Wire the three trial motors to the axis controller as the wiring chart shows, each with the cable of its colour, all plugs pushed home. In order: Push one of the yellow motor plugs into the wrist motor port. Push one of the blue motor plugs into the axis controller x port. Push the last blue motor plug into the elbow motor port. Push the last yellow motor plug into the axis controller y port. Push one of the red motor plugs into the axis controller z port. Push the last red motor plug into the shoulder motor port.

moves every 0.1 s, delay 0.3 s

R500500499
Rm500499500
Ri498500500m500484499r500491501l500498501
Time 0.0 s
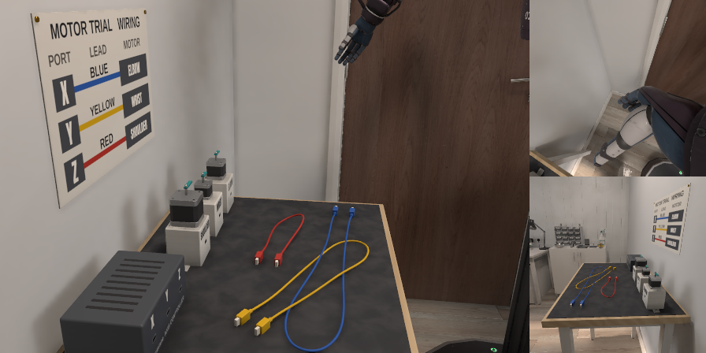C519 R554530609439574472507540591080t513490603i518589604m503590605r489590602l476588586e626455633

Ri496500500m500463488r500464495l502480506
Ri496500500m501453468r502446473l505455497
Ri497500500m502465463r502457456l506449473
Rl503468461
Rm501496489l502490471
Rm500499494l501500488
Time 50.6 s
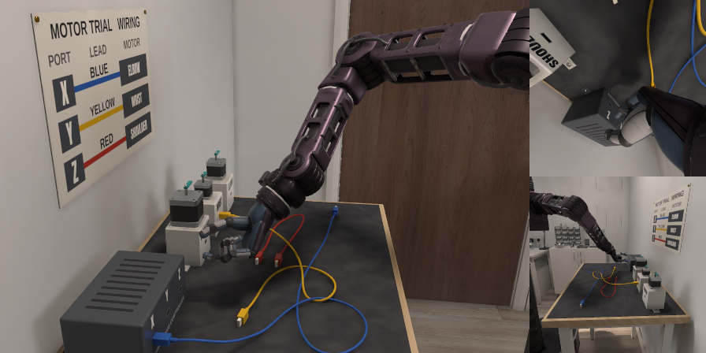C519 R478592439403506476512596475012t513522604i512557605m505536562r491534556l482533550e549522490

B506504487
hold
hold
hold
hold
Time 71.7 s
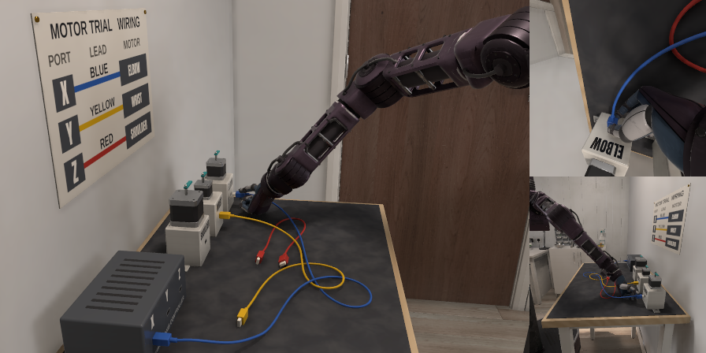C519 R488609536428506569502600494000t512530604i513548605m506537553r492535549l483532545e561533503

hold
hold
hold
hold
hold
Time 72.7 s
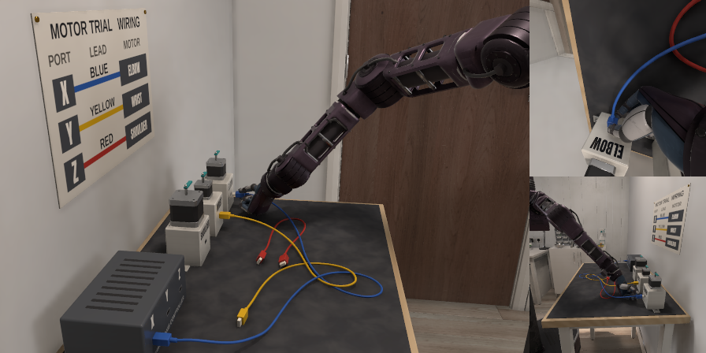C519 R488609536428506569502600493000t512530604i513548605m506537553r492535549l483532545e561533503

R497499499
R497499499
R497499499501500500500
R497500500502500499500
R496499500502500498500
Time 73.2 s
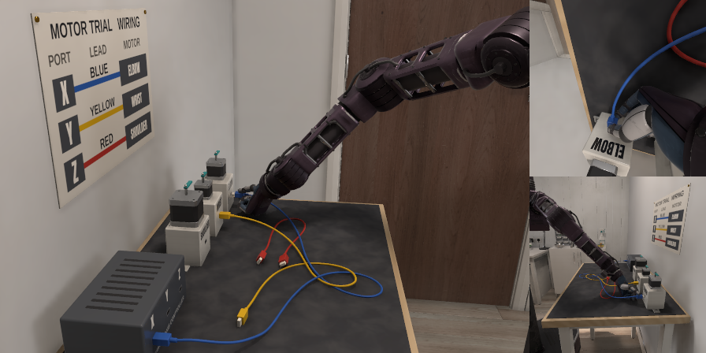C519 R487609536430505571499600492000t512530604i513548605m506537553r492535549l483532545e562535503

hold
R497499500
hold
hold
hold
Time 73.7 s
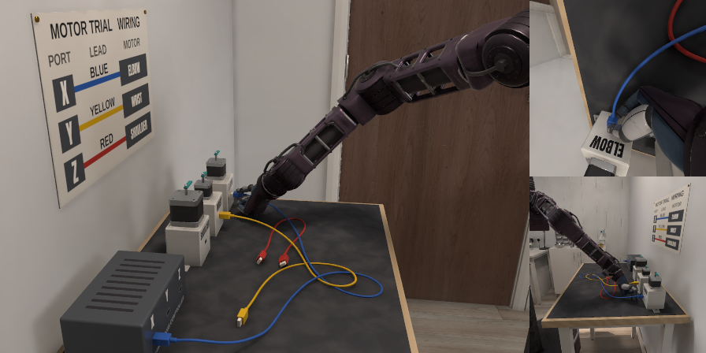C519 R486609536430505571501600494000t513530604i513548605m506537553r492535549l483532545e561536502

R500499500
R502499500
R503498499501499499500
hold
R500498498
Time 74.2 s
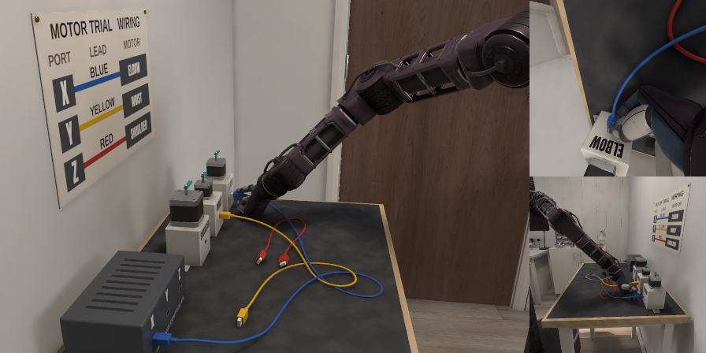C519 R486609536430505571501600494000t513530604i513548605m506537553r492535549l483532545e561536502

R498498498
R497498499
R497499500
R497499499
hold
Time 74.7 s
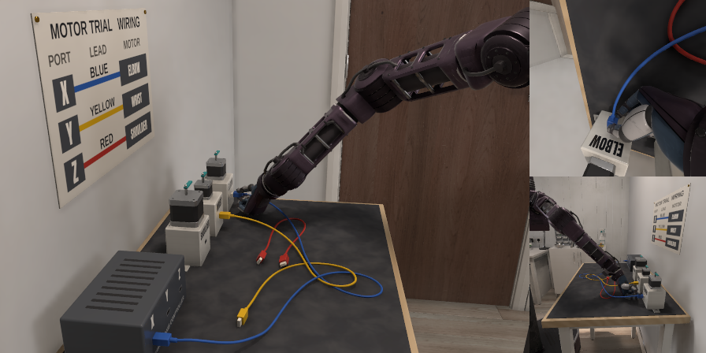C519 R486609536430505571502600495000t513530604i513548605m506537553r492535549l483532545e561535502

hold
hold
R498498500501498500500
R497498501501497500500
R494497501502497499500
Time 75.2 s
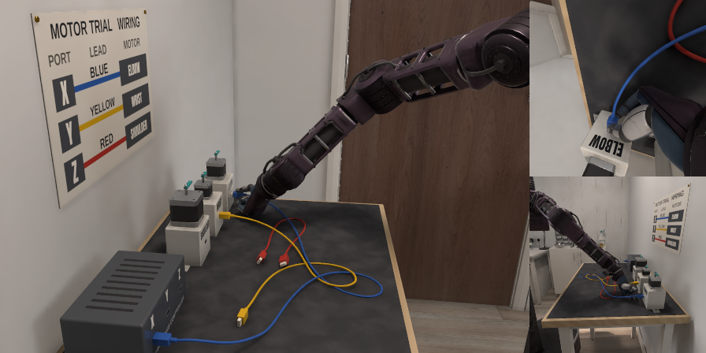C519 R486609536430505571502600495000t513530604i513548605m506537553r492535549l483532545e561536502

R492497501502498499500
R490496500502499498500
R489495500503499498500
R489495501503499498500
R490495501502499499500
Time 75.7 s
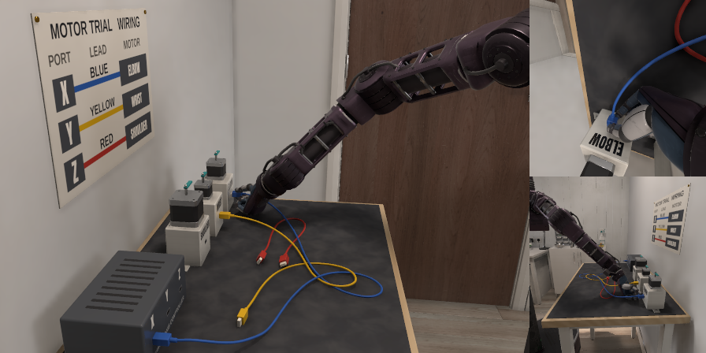C519 R485609536427505569504600497000t514530604i513548605m506537553r492535549l483532545e560536502

hold
hold
R494496501499500503500
R497497500497500505500
R499499500496500505500
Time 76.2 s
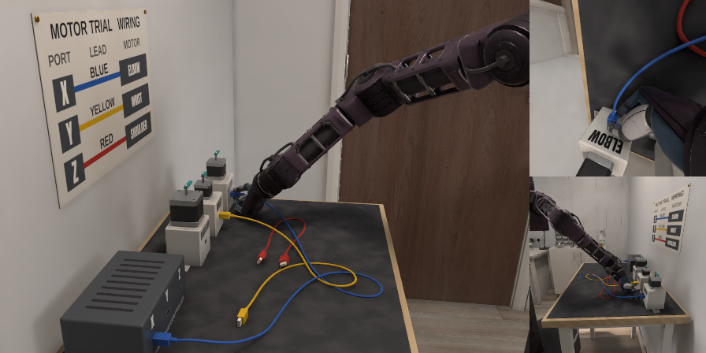C519 R484608536427505569507600500000t515532603i513550605m506537553r492535549l483532545e559537500

R500499499497499504500
R500499499498499503500
hold
hold
R499499498500500500500t502520491i504479490
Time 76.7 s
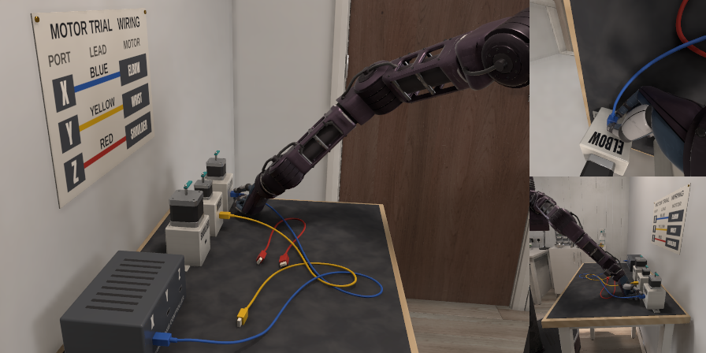C519 R484609536427504568501600495000t514531604i513549605m506537553r492535549l483532545e560536502

Rt500507498i501492498
Rt500499500i500501500
Rt500497500i499503500
Rt500496500i499505500
Rt499493500i499506499m500500504r500500502l500500501
hold
Ri500502500m500500507r500499505l500501503
hold
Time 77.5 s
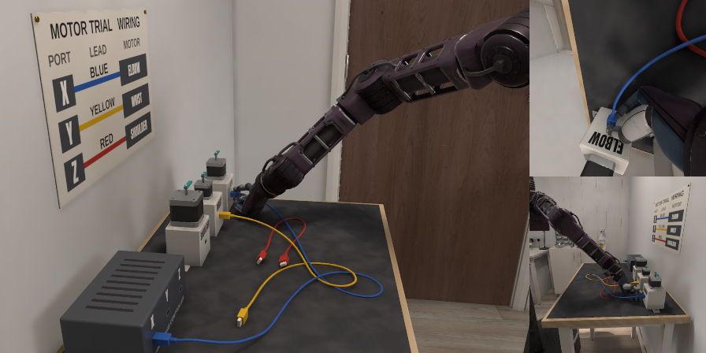C519 R484609536427504568501600494004t514528604i513553606m506537553r492535549l483532545e561536502

R501499499m500500504r500500504l500500502
R502497497r500500502l500500501
R505488491499499501500m500500502l500500501
R508479487497497501500l500500501
R509477489496495501500
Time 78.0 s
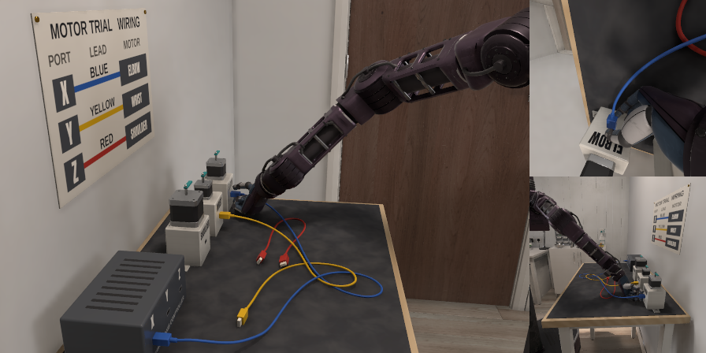C519 R484609536427504568501600494012t513522604i513557605m506536561r492534554l482533548e561536502

R507483491495494501500e465449486
R506488492494494500500e454455471
R506486495494495499500
R508485496493494499500e485474486
R512482497490492501500
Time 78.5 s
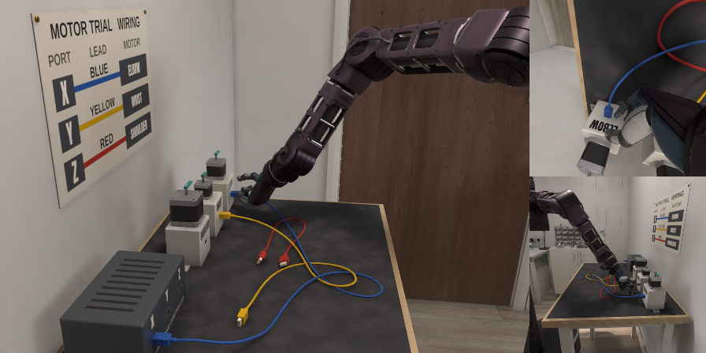C519 R487601531422507563499599489012t513522604i513557605m506536563r492534555l482533550e553517502

R516482497488489501500
R517486497487488501500
R516491497486487501500
R514496497486486501500
R511498497488488501500
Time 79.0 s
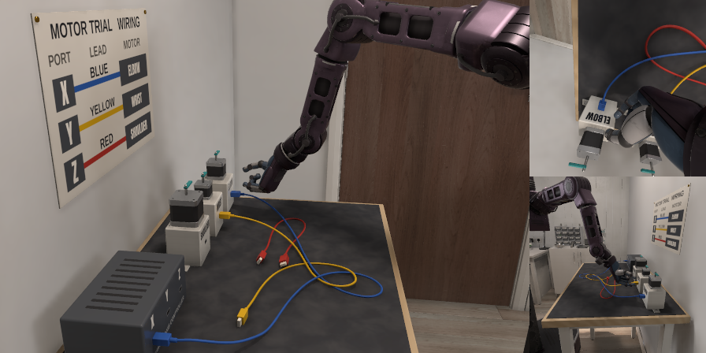C519 R492594529414515549502596474012t513522604i513557605m506536563r492534555l482533550e545501495

R507499497493493500500
R502500498497497500500
hold
hold
hold
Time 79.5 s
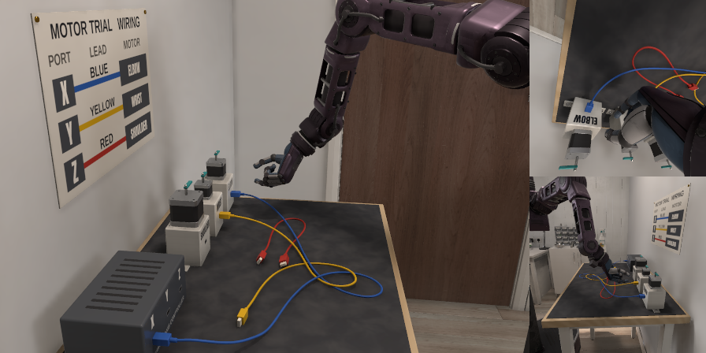C519 R498592527406522527509589455012t513522604i513557605m506536563r492534555l482533550e549499498

B501506500
B503519500
B505534500
B507545500
R502496495 B508551500
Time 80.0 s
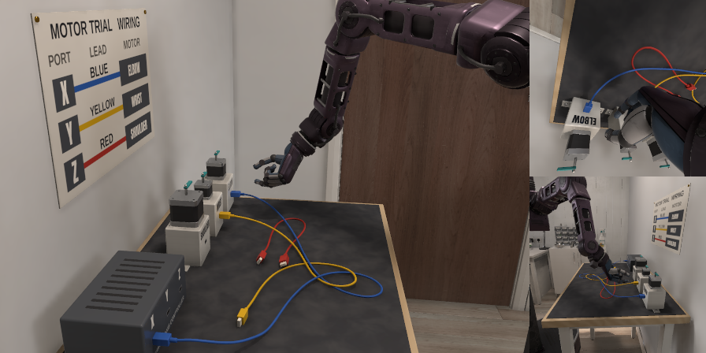C519 R498592527406523526509589454012t513522604i513557605m506536563r492534555l482533550e549500497

B508550500
B506541500
B504528500
B502513500
hold
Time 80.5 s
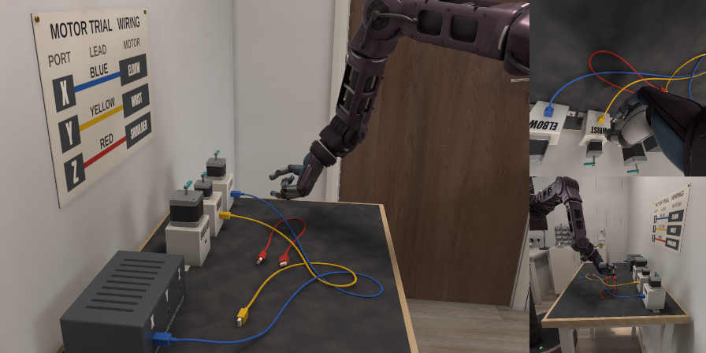C519 R508591504406522526509589455012t513522604i513557605m506536563r492534555l482533550e559499475

hold
hold
hold
hold
hold
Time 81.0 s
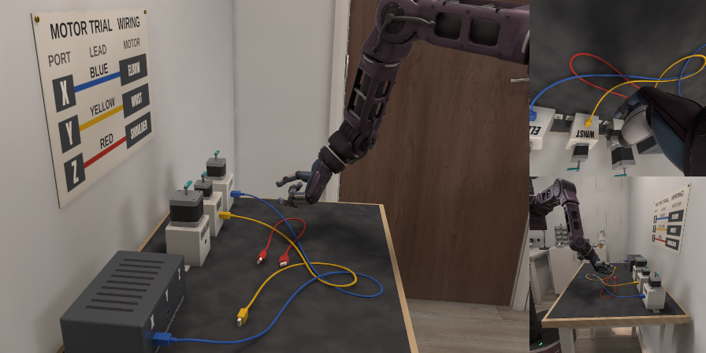C519 R510592498406523526509589454012t513522604i513557605m506536563r492534555l482533550e562500468

hold
R500500497505495502500
R499500493511490503500
R499500490513488504500
R498500490513487504500
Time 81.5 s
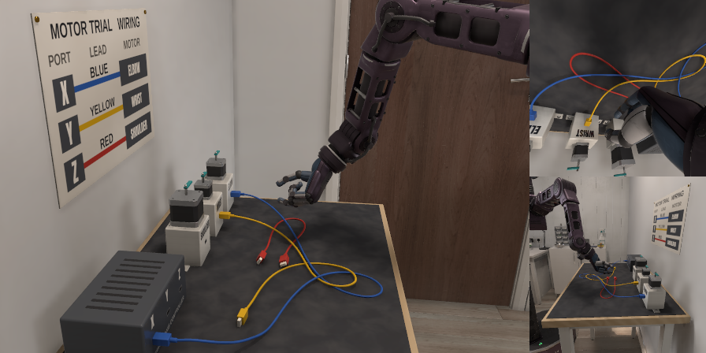C519 R511592498406523526509589455012t513522604i513557605m506536563r492534555l482533550e562500468

R498500489514487504500
R498501489514487504500
R498501487513487504500
R497500487513487504500
R497500486514487504500
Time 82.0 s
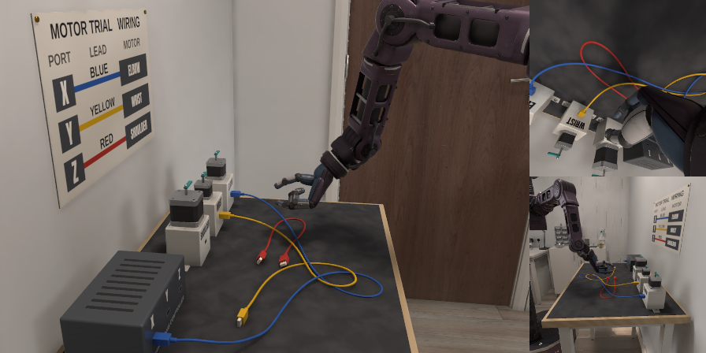C519 R510591493401512510510597477012t513522604i513557605m506536563r492534555l482533550e562501469

R497500486514486504500
R497500485513487504500
R496500485513487504500
R496500484514487504500
R496500484514487504500
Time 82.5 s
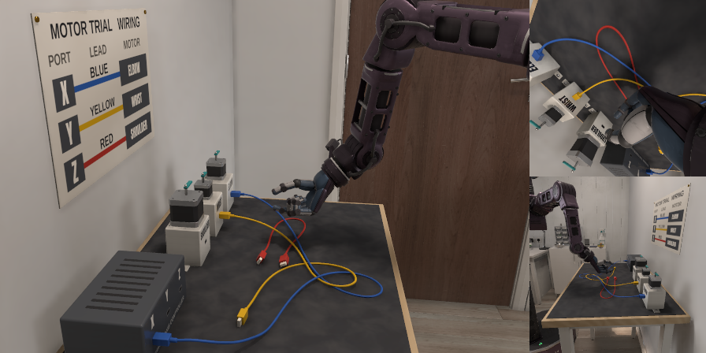C519 R508592486401505488505600503012t513522604i513557605m506536563r492534555l482533550e562503469

R496500484513487504500
R496501484513487504500
R496501483513487504500
R495500483513487504500
R495500483514486504500
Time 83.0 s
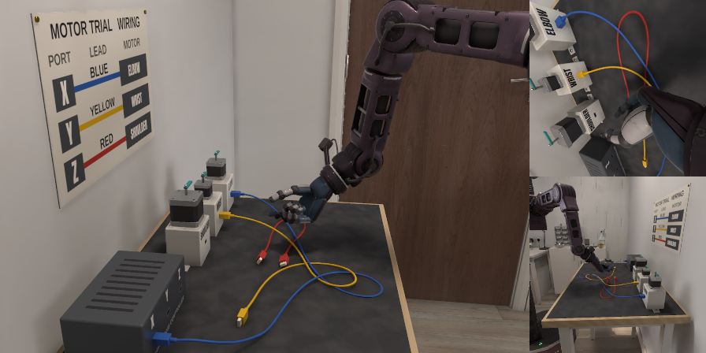C519 R506592478406503466494596527012t513522604i513557605m506536563r492534555l482533550e563505470

R495500483514486504500
R495500482514487504500
R495500482513487504500
R496501483513487504500
R495501483513487504500
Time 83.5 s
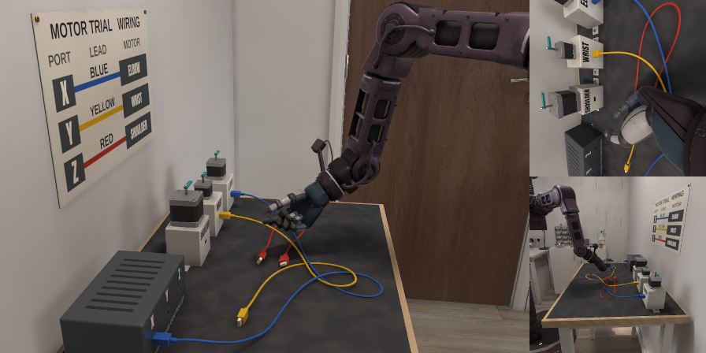C519 R504593469416508446478586546012t513522604i513557605m506536563r492534555l482533550e563507470

R495501482513487504500
R495500482514487504500
R495501483514487504500
R495501483513487504500
R495501483513487504500
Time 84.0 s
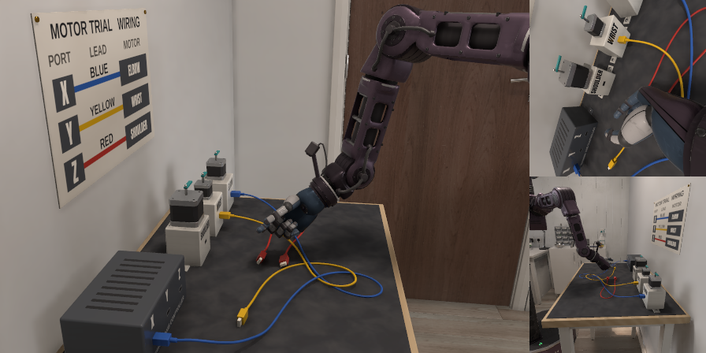C519 R502594460430517431460572557012t513522604i513557605m506536563r492534555l482533550e563508470

R496501482513487504500
R496501483514486504500
R495501483514486504500
R495502483513487504500
R496502483513487504500
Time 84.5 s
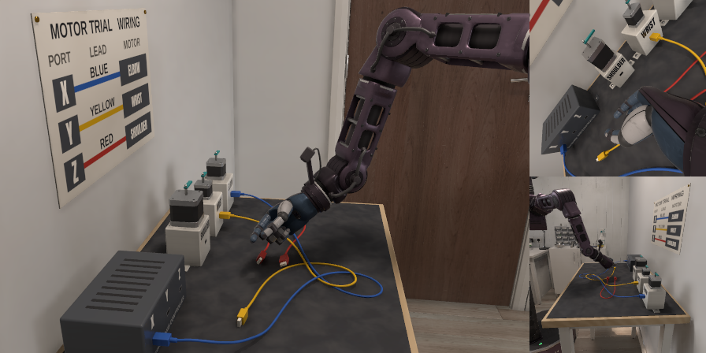C519 R500595451446530422442554561012t513522604i513557605m506536563r492534555l482533550e564510471

R496502484514487504500
R496503485514487504500
R496503485513487504500
R496503485513487504500
R496503485513487504500
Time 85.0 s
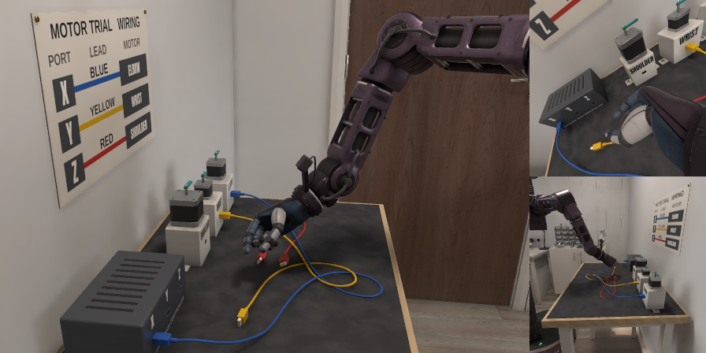C519 R498597443462546420424534555012t513522604i513557605m506536563r492534555l482533550e564512471

R497504485514487504500
R497505486514487504500
R497506487513487504500
R497508487512488504500
R498509489510490503500
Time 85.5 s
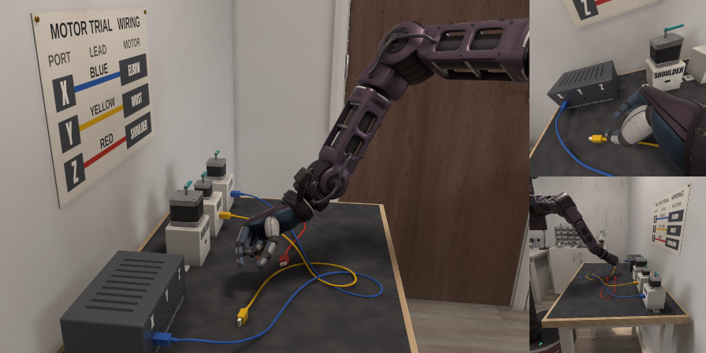C519 R496599436476563426411516542012t513522604i513557605m506536563r492534555l482533550e565516471

R499505492506494502500
R500501496
hold
hold
hold
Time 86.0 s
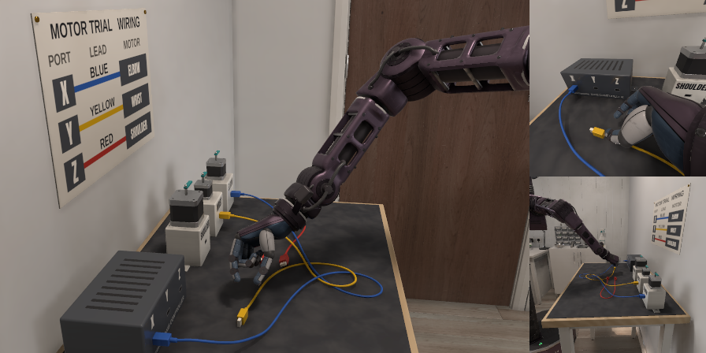C519 R494604431486575435404504526012t513522604i513557605m506536563r492534555l482533550e566523471

hold
R501499498
R502499498
hold
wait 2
R499503491500500501500
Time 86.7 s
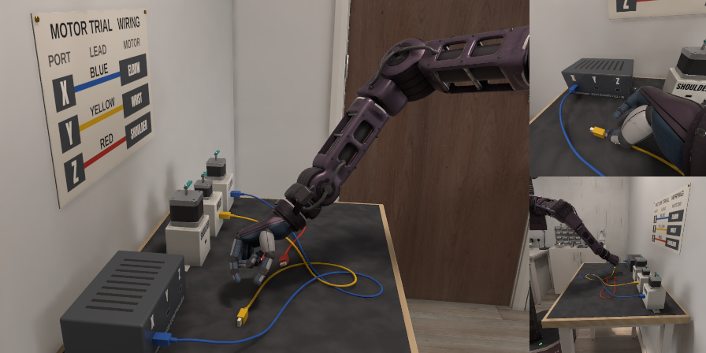C519 R495604431485575435403504526012t513522604i513557605m506536563r492534555l482533550e566523471

R498508484500500502500
R498514483500500502500
R498517486500500502500
R498518490
R499516492
R500513494
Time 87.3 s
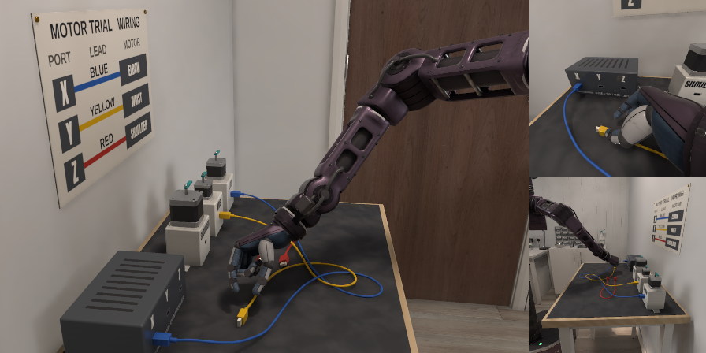C519 R494607427484574435403502526012t513522604i513557605m506536563r492534555l482533550e567529470

R500510495e500511495
R500505496e500506497
Re498503498
hold
hold
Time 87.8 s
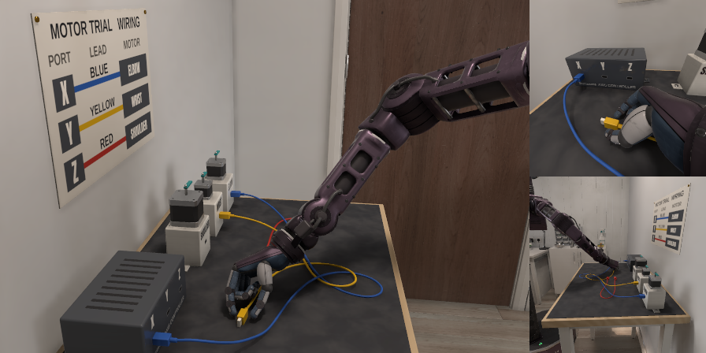C519 R493615423483574435403501526012t513522604i513557605m506536563r492534555l482533550e567538467

hold
R499499500t500504501i501495500
R499499501
R500499500t500504500i500494500
Rt500505500i500495500
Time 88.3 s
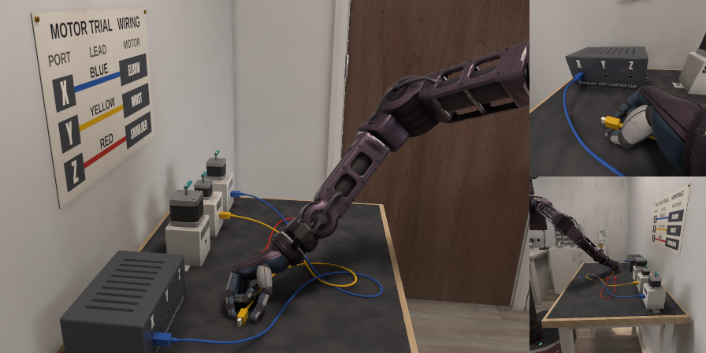C519 R493616423483574435403501526012t513522604i513557605m506536563r492534555l482533550e567538467

Rt500505500i500495500
Rt500505500i501494500
Rt500505498i501494498
Rt501515494i503484493m500500498r500500498l500500499
Rt503525488i505476487m500500497l501500498
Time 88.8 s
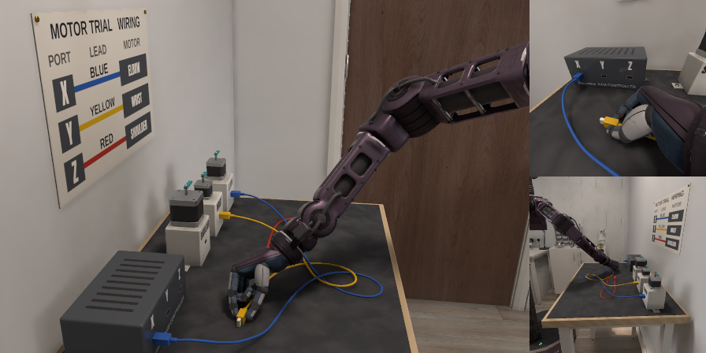C519 R493615424483574435403501526003t513528605i513550606m506536563r492534555l482533550e567539467

Rt503528487i505474486r500500497
Rm500500497l501501498
Rm500500497r500500498l501500498
Rt504527487r500500498l500500498
Rm500500497r500500498l500500498
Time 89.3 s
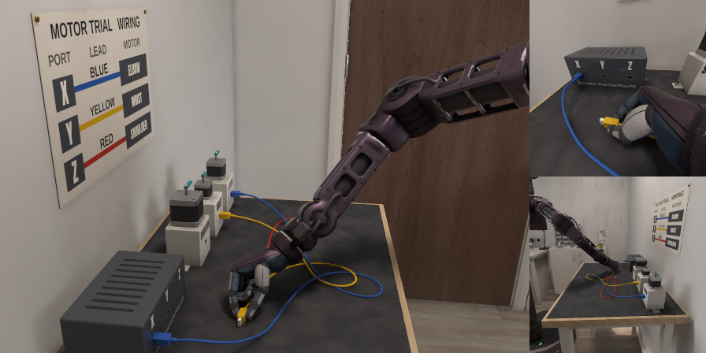C519 R493616424483574435403501526000t512529604i513547605m506536560r492534553l482533548e567539467

hold
Rm500500497r500500498l500500498
Rl501499500
hold
Rl501499501
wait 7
R500484498499500500500
R500470498498501499500
R499472498495505496500
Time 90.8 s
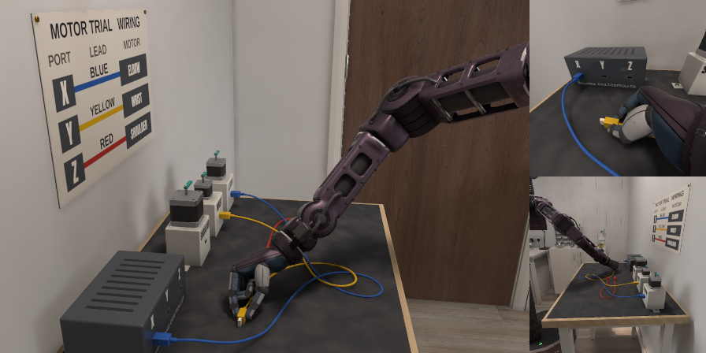C519 R493616424483574435403501526000t512530604i513548605m506536554r492533549l483532545e567539467

R498483498490509493500
R497491497487510491500
R496494497487511491500
R496496496487511491500
R496496496487511491500
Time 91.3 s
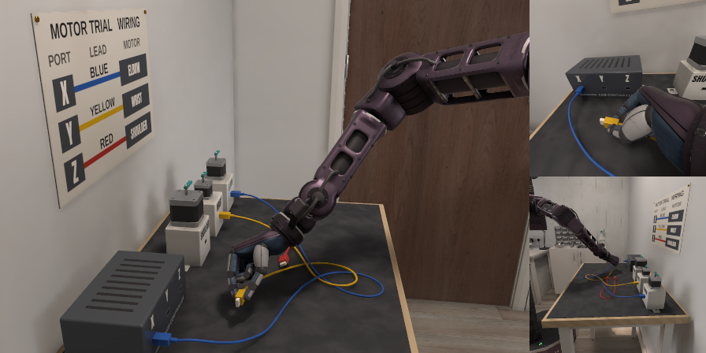C519 R492606423482570430406508532000t512530604i513548605m506536554r492533549l483532545e565529469

R496497496488511491500
R495498496488511491500
R494498495488511491500
R495499495487511491500
R495498496487511491500
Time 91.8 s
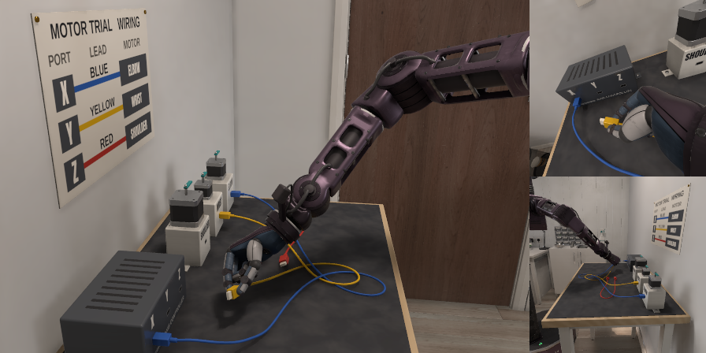C519 R490603422478555420417532545000t512530604i513548605m506536554r492533549l483532545e564528468

R495499496488511490500
R495499495488511490500
R494499495488511491500
R495500495487511491500
R495500495487511491500
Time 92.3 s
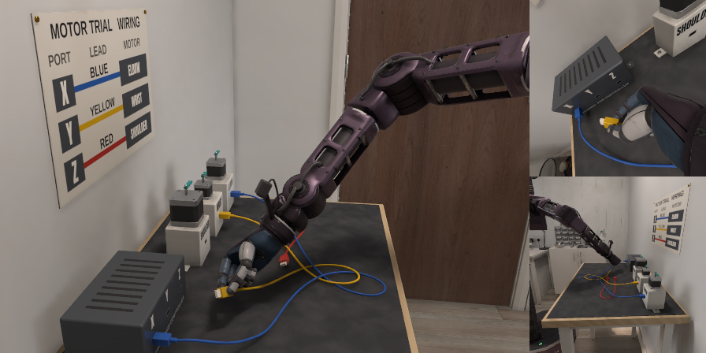C519 R487603420470541414434557550000t512530604i513548605m506536554r492533549l483532545e562528466

R495500495487511491500
R495500495488511491500
R495500495488511491500
R495500495487511491500
R495501495487511491500
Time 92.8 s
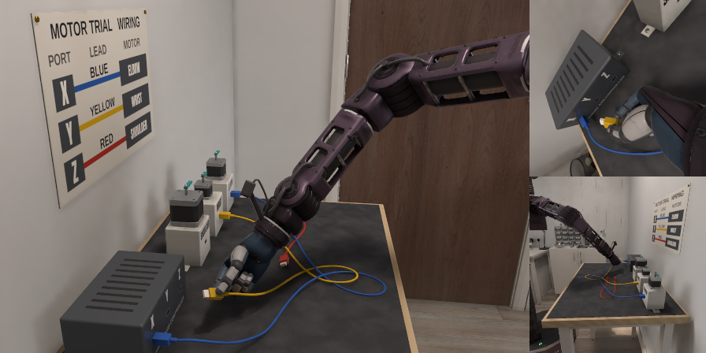C519 R483602417458526413455577545000t512530604i513548605m506536554r492533549l483532545e559529464

R495501495488511491500
R495501495488511491500
R495501496487511491500
R496503496487511491500
R496504496488511491500
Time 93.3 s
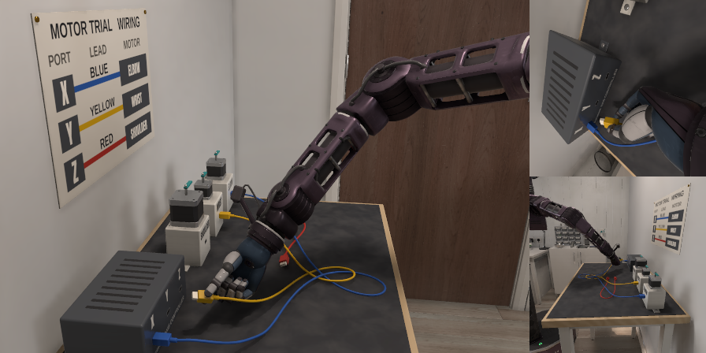C519 R480602415444515418477592533000t512530604i513548605m506536554r492533549l483532545e557530461

R495505497488511490500
R494506497487511491500
R494510497489510492500
R494513498491508493500
R496508499
